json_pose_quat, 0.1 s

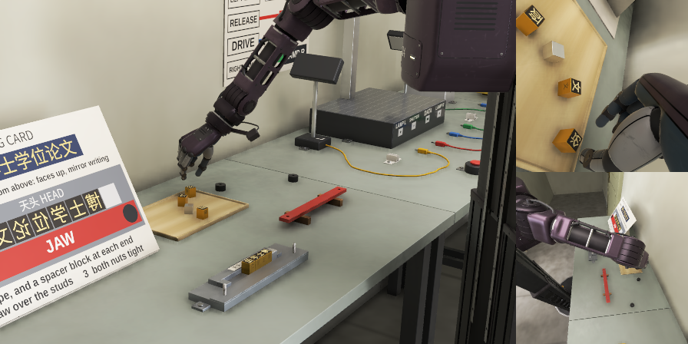R 482 -428 860, 20 -27 -94, 81 59 0, 15, tips 12 20 104, 13 59 105, 5 36 62, -8 34 55, -18 32 50. Base. Camera 489 1350 1448, -8 -95 -31, -100 8 3
{"arm": {"position": [0.482, -0.428, 0.860], "rotation": [0.154, 0.445, 0.879, -0.076], "gripper": 0.015, "thumb": [0.012, 0.020, 0.104], "index": [0.013, 0.059, 0.105], "middle": [0.005, 0.036, 0.062], "ring": [-0.008, 0.034, 0.055], "little": [-0.018, 0.032, 0.050]}, "base": [0.000, 0.000, 0.000]}

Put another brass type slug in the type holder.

{"arm": {"position": [0.482, -0.428, 0.859], "rotation": [0.154, 0.445, 0.879, -0.077], "middle": [0.005, 0.037, 0.062], "little": [-0.017, 0.032, 0.050]}}
